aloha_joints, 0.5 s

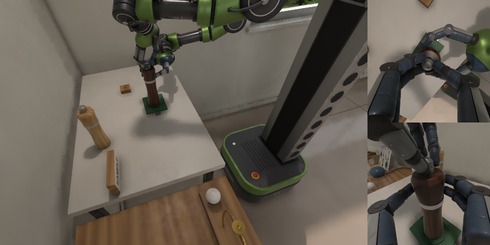R joints 18 19 60 84 -101 -9, 658 -163 165, 72 69 -8, 70 -72 0, 46, tips 0 -32 145, 12 32 147, -12 30 147. L joints -26 56 36 41 -103 57, 659 -159 211, 13 -20 -97, -86 -51 -1, 10, tips 0 14 144, 12 -12 146, -12 -13 145. Torso joints 669. Base. Camera 724 511 564, -20 -66 -73, -95 32 -3
[-0.454, 0.980, 0.633, 0.708, -1.800, 0.995, 0.08, 0.000, 0.014, 0.144, 0.012, -0.012, 0.146, -0.012, -0.013, 0.145, 0.306, 0.332, 1.046, 1.465, -1.759, -0.162, 0.36, 0.000, -0.032, 0.145, 0.012, 0.032, 0.147, -0.012, 0.030, 0.147, 0.669, 0.000, 0.000, 0.000]

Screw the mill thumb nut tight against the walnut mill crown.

[-0.453, 0.963, 0.669, 0.719, -1.793, 1.041, 0.12, 0.000, 0.017, 0.144, 0.012, -0.015, 0.146, -0.012, -0.016, 0.145, 0.304, 0.318, 1.071, 1.463, -1.738, -0.149, 0.41, 0.000, -0.036, 0.145, 0.012, 0.036, 0.147, -0.012, 0.034, 0.147, 0.669, 0.000, 0.000, 0.000]
